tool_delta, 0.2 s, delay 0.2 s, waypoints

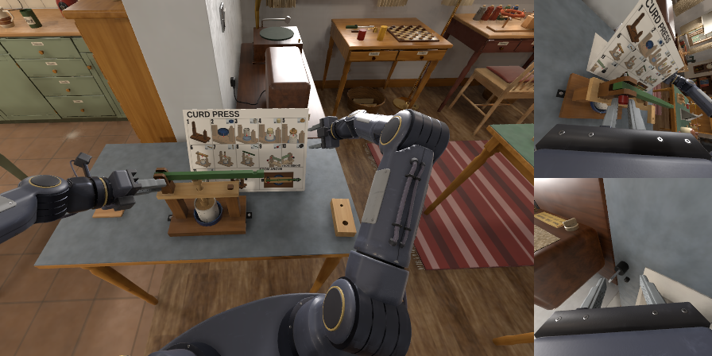R 181 616 718, -52 70 50, 8 62 -78, 60. L -288 484 375, 55 59 59, 71 -70 4, 16. Base. Head -17 50. Camera 711, 0 77 64, 100 0 0

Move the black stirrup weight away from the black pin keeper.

R494503529504492553500 L501500502499501501484 B500500500 E502500
